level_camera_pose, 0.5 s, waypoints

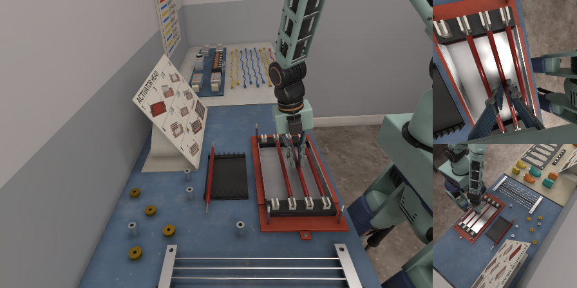R 198 510 612, 17 99 -1, 98 -17 -5, 10. Base. Camera 564, -5 57 82, 100 8 0
R550627403517599499598483495010 B500500500

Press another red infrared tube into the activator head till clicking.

R550630403517598499598483495000
